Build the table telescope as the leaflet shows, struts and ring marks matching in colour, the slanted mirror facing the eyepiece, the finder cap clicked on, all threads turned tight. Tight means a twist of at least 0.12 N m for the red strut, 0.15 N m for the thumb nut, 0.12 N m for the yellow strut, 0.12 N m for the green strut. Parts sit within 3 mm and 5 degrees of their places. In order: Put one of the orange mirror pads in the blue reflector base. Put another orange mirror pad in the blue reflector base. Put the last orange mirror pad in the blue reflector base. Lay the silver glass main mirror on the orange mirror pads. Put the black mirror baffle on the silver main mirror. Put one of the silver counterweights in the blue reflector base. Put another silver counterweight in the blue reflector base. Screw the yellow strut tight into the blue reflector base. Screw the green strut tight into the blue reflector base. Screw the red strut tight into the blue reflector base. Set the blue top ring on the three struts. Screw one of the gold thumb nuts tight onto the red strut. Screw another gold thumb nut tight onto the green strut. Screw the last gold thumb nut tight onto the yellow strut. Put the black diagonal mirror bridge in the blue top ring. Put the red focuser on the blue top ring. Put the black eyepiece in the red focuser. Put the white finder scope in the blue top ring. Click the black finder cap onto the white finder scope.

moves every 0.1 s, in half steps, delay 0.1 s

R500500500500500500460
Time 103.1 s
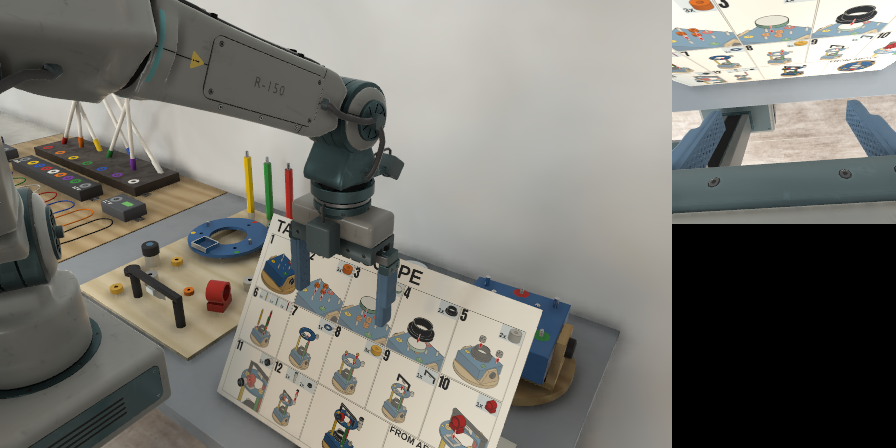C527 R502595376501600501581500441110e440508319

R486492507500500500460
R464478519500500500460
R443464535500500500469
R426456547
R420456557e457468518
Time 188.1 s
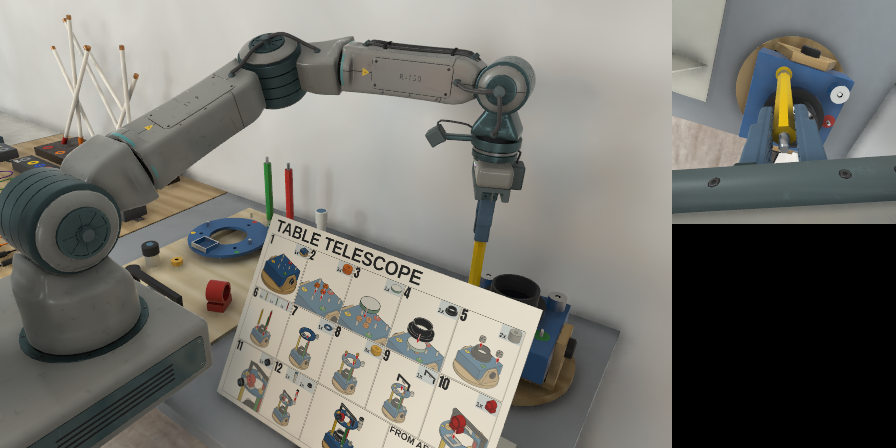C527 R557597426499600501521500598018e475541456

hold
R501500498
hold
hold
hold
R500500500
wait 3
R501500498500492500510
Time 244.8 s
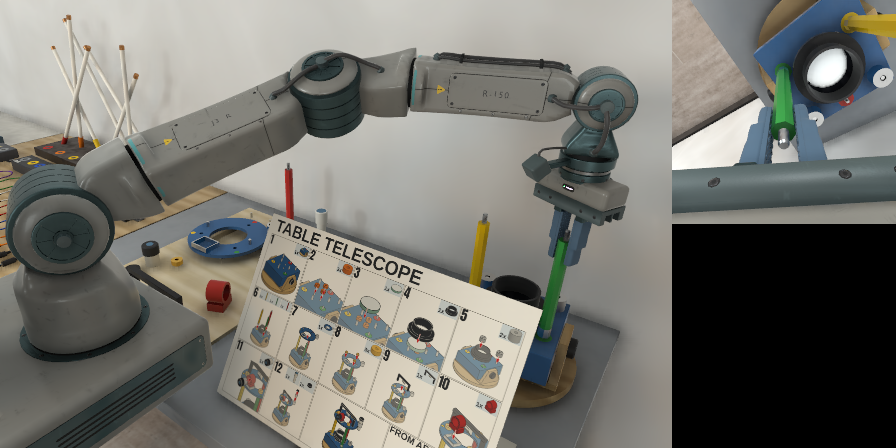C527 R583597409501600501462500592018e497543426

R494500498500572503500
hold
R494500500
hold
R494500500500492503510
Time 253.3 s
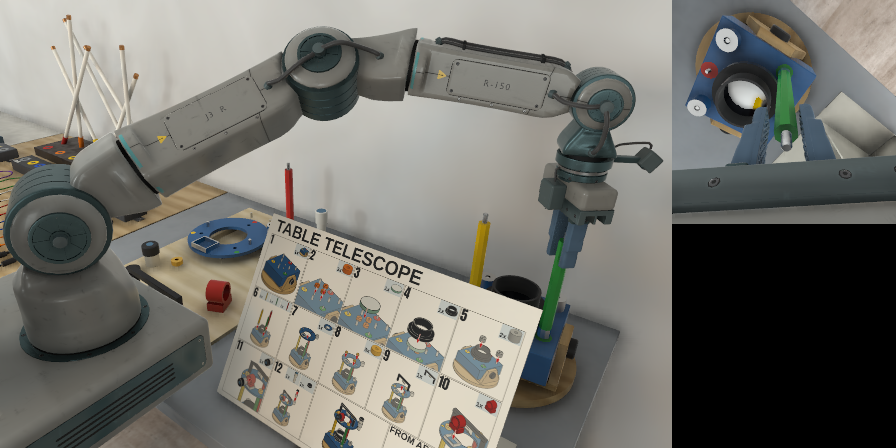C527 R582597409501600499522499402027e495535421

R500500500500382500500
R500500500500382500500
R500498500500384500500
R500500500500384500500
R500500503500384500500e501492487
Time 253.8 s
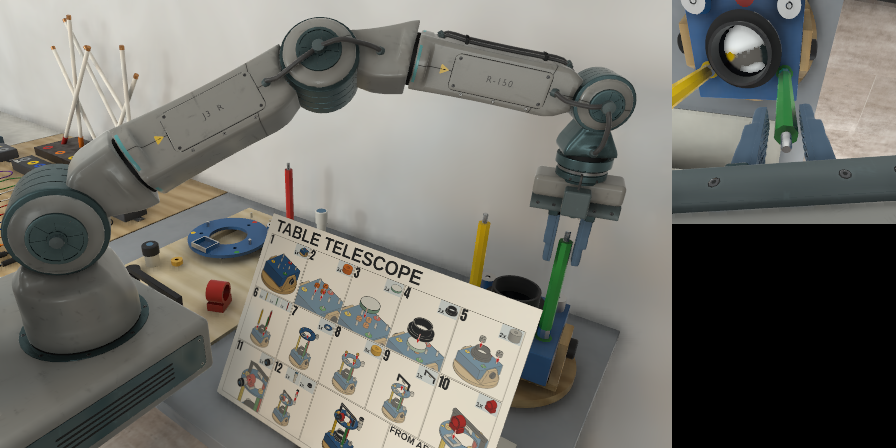C527 R582597409501600500596499471027e495532417

R500500500502384501500
R500500500502392501500
R498500499500430500500
hold
hold
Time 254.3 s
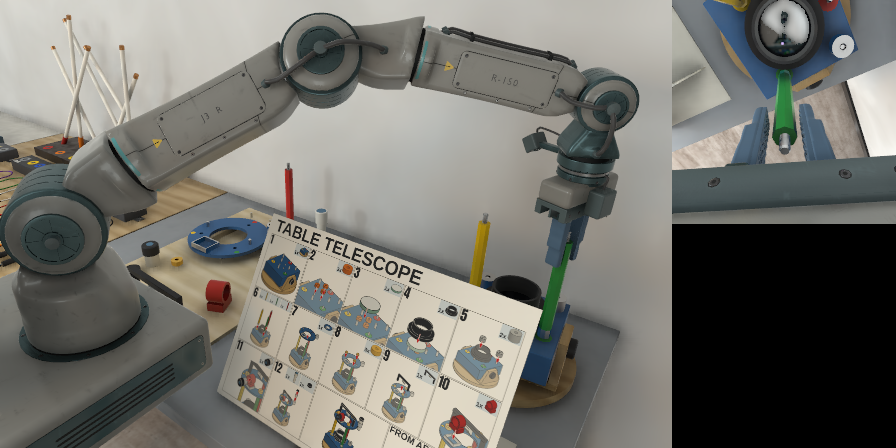C527 R583597409501600500580499559027e495530413

hold
R500500500500548500482e499506513
R500498500500594500500
R498500499500614500500
R498500499498616499500
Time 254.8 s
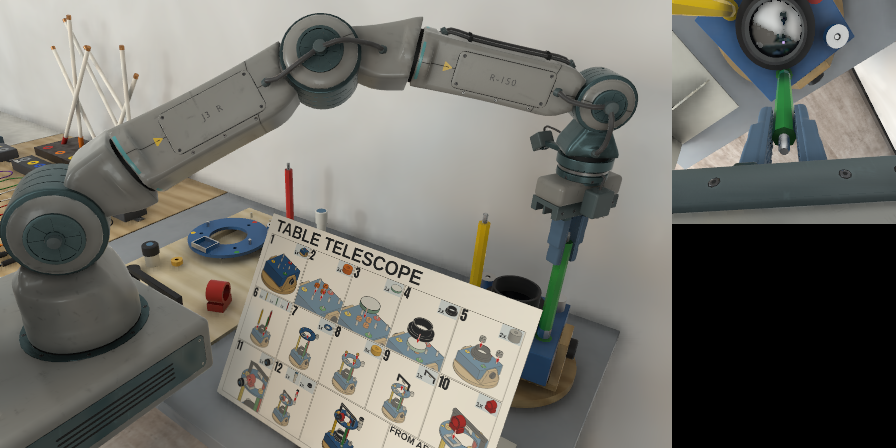C527 R583597409501600500595499532018e495531415

R498500499497618500500
R498500499499618502500e501518517
R496500499499618502500
R496500499497616500500
R496500499499616502500
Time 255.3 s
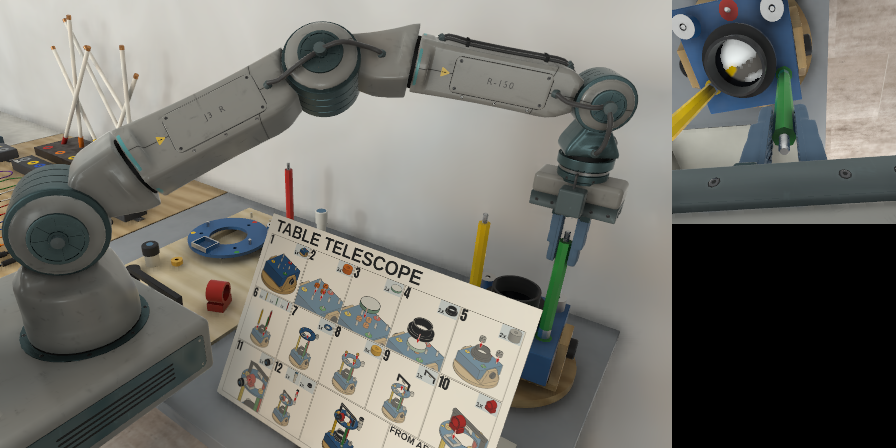C527 R583597409501600500575499433018e495534419

R496500499499618502500
R497500500497618503500e502520513
R494500500497616503500
R494500500499616502500
R494500500499618502500
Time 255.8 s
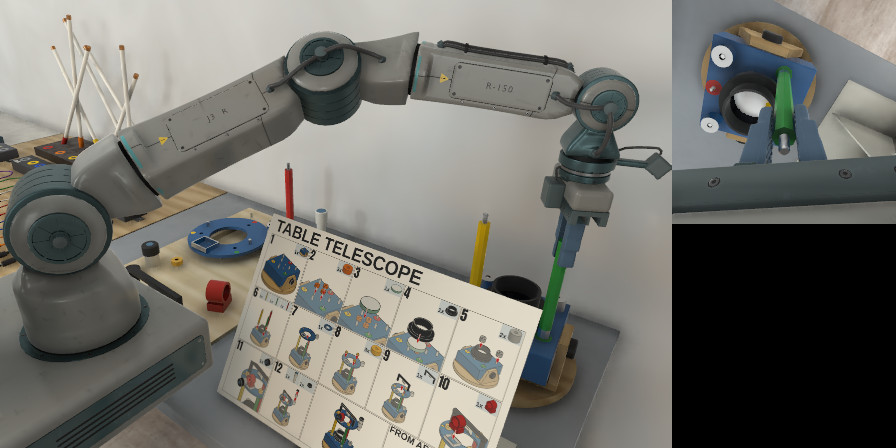C527 R583598409500600500479500402018e496537422

R496500502497618503500e502520510
R495500503497616503500
R495500503497616503500
R496500505499616502500
R497500503499616502500e503516508
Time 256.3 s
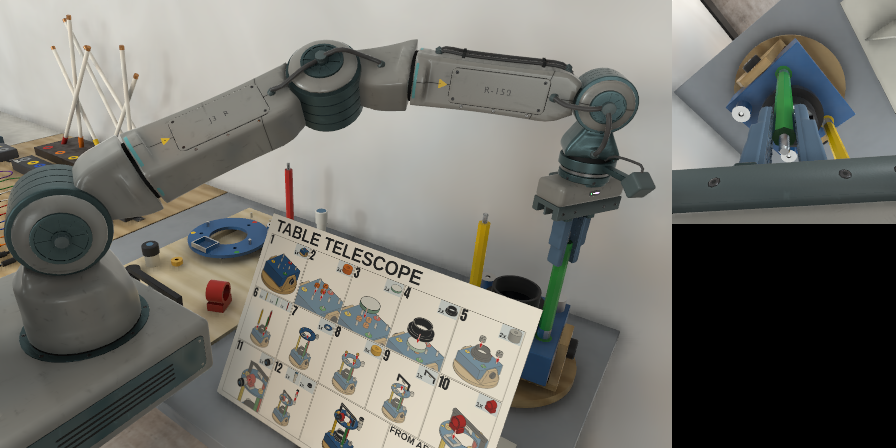C527 R583598409500600500404500471018e496540424

R497500503499616502500
R497500503500616503500
R499500504500616503500
R499500504500616503500e505518507
R499500504500618503500
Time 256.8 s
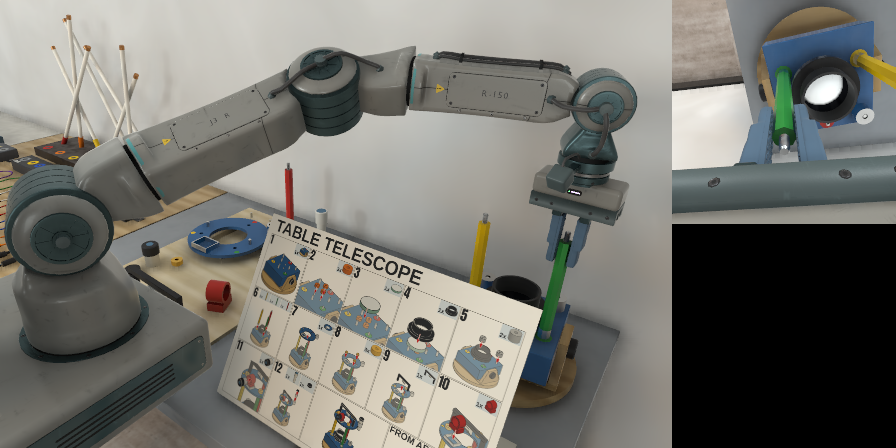C527 R583598409500600501427500569018e496542426

R499500504500616503500
R500500503500608503500
R500500503500570503500
hold
R500500503500504500500
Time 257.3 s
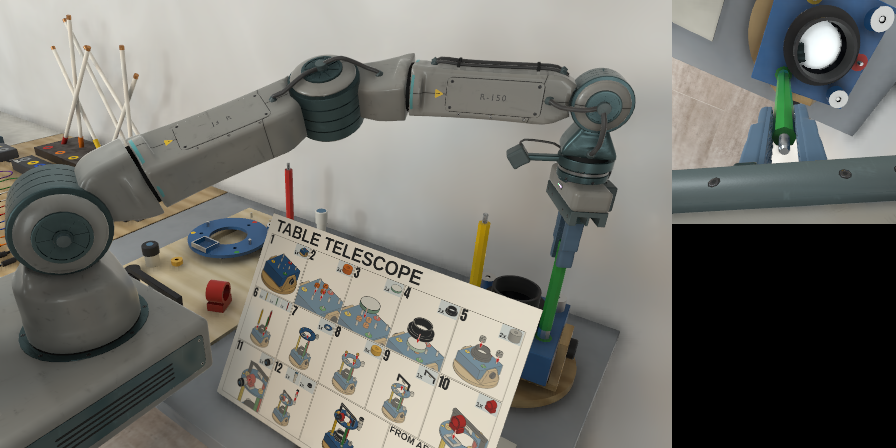C527 R582598409500600500512499599018e497544427

hold
hold
R499500502502452501510
R499500502502404501509e502496494
R499500502502384501500
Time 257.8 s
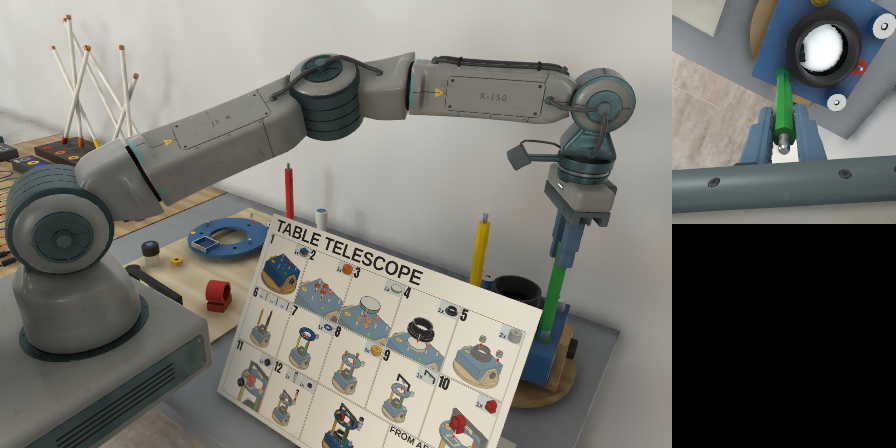C527 R582598409500600501492499600028e496544427

R500500500500384500500
R501498498501384498500e501492493
R500498500502382501500
R500500500502382501500
R500500500502384501500
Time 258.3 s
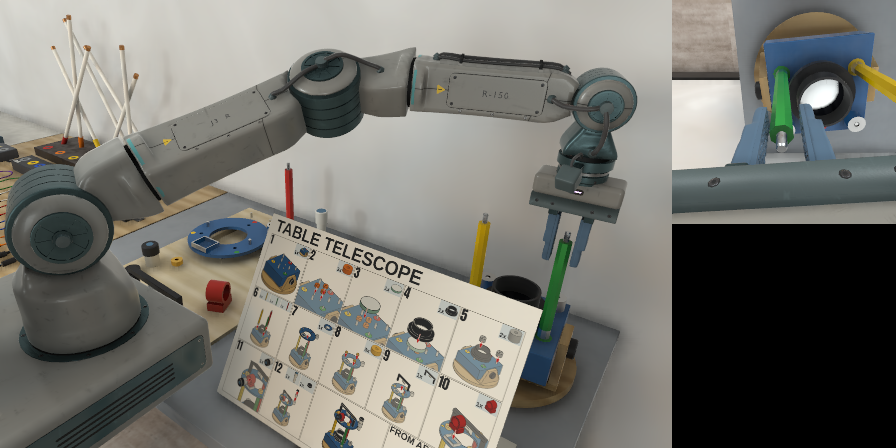C527 R582598409499600500409499541027e496542426

R498500499500384500500e498492496
R500500500501384498500
R500500500500384500500
R500498500502384501500
R500500500502384501500e500492494
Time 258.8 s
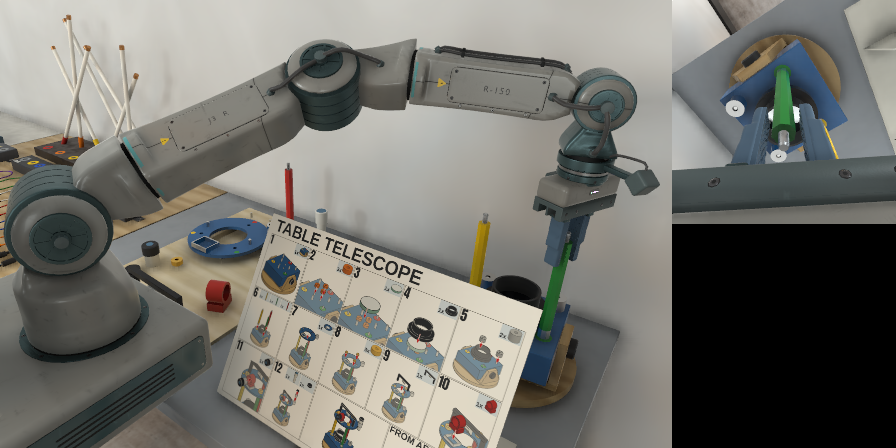C527 R582598409500600499419499441027e496539424

R500500500500384500500
R500500500500384500500
R500498500500384500500
R500500500502382501500e497492492
R500500500502382501500
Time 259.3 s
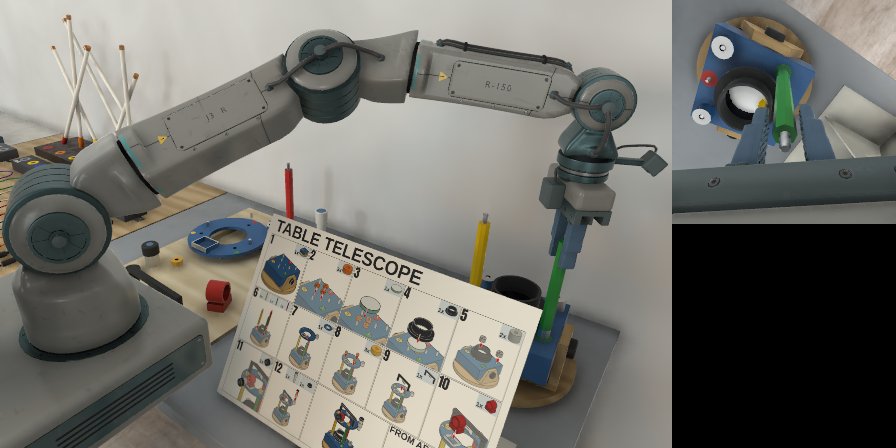C527 R583598409500600499511499401027e496536421

R500500500500384500500
R500498500501384498500
R499498502500384500500
R500500500500384500500e499490489
R500500500500384500500
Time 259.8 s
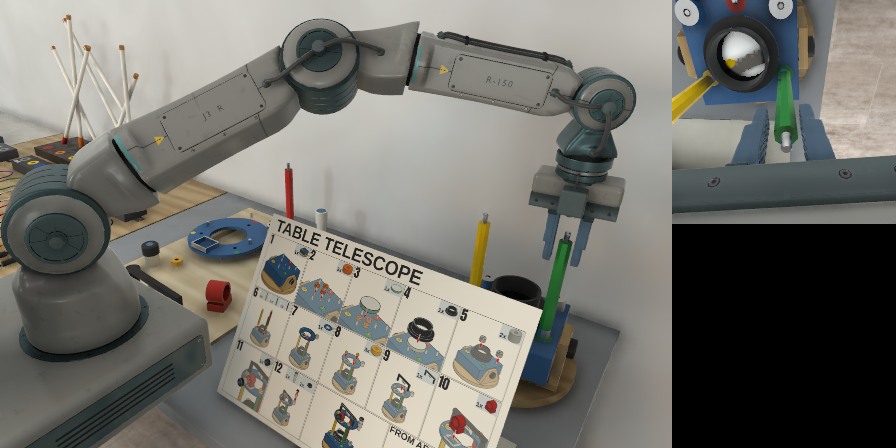C527 R583597409501600499592499461027e495533418

R500500500502384501500
R500498500502384501500
R500500500500392500500e499492489
R500500500501430498500
R499500502
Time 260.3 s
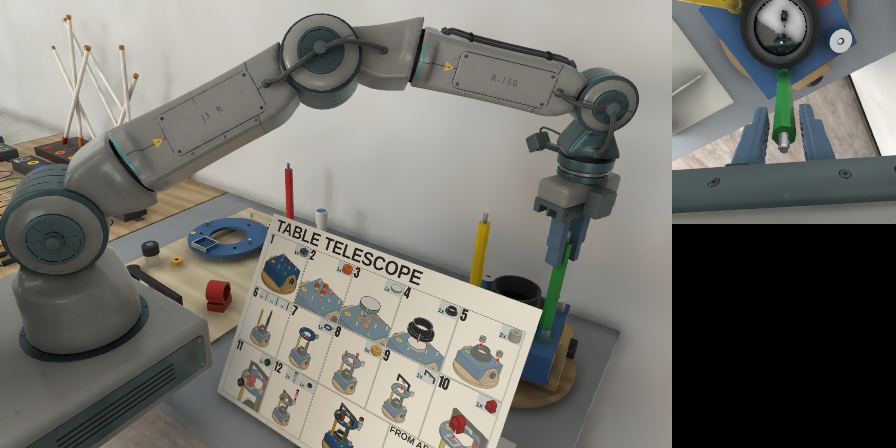C527 R583597409501600500583499556027e495530414

R498500499500496500500
R500500500
R499500502500508500482
R500500500500548500500
R500500500499590502500
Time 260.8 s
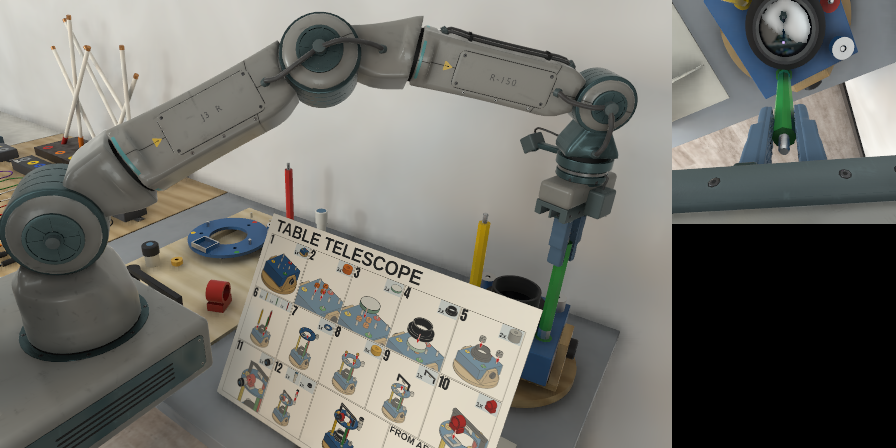C527 R583598409501600500583499556018e495530414

R498500499499612502500
R498500499499616502500e501516520
R498500499497616500500
R498500499497616500500
R497500497499616502500
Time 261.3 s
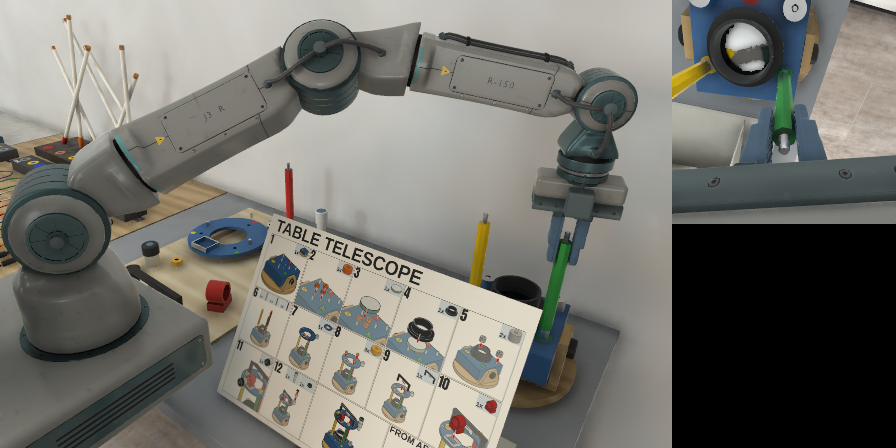C527 R583598409501600500592499460018e495533418

R496500499499618502500
R496500499497618503500
R496500499497616503500e504520514
R494500500499616502500
R494500500499616502500
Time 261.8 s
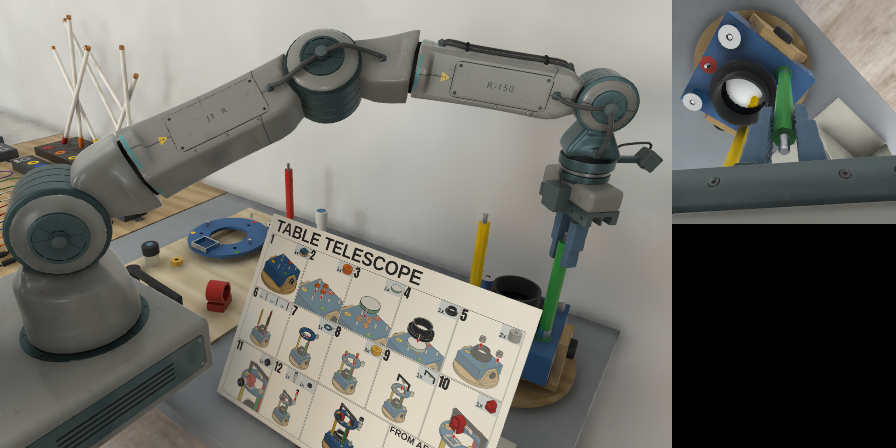C527 R583598409500600500510500400018e496536420

R496500502499616502500
R496500502499616502500e504516511
R496500502499616502500
R496500502499616502500
R495500503499616502500
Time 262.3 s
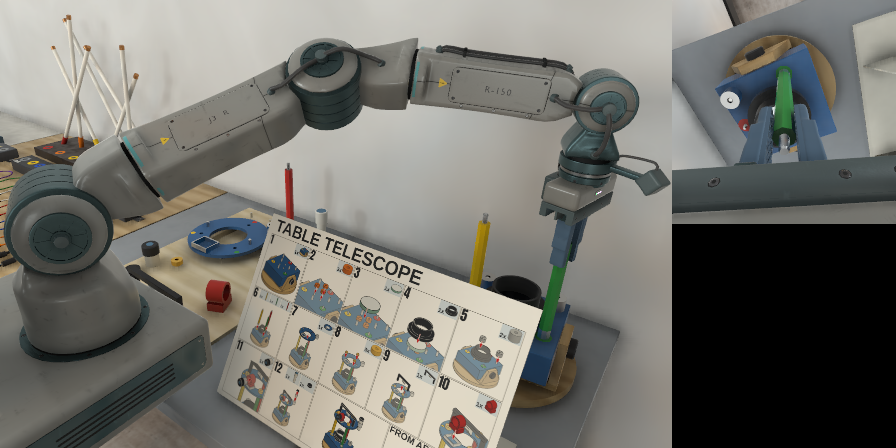C527 R583598409500600501418501443018e496539423

R496500505499616502500e505514510
R497500503500616503500
R497500503500616503500
R499500504499616502500e503514508
R499500504499618502500
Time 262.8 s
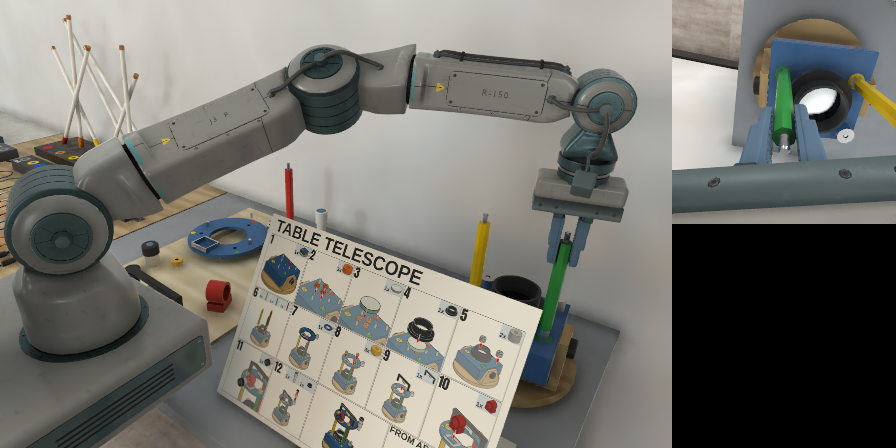C527 R583598409501600501410500543018e496541425

R499500504500618503500
R500500503500616503500e502516504
R500500503499616502500
R500500503499608502500
R500500503500570500500
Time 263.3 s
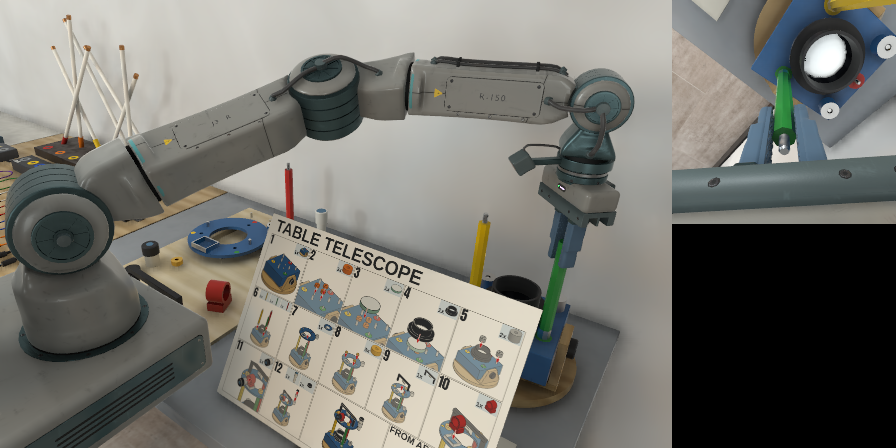C527 R582598409501600500493500600018e496544428

hold
hold
hold
R500500503502452501510
R499500502502406501509e502498494
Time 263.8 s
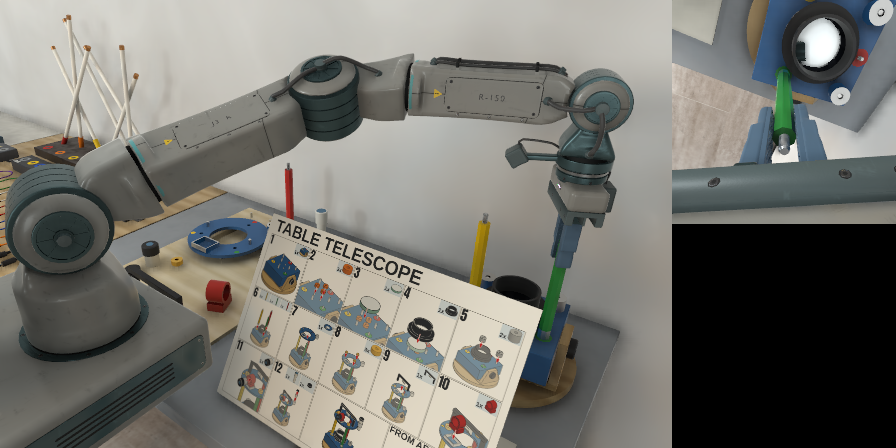C527 R582598409501600500511500599023e496544428

R500500497500384500500
R498500499500384500500
R500498500500384500500
R501500498500384500500
R501500498500384500500e504496493
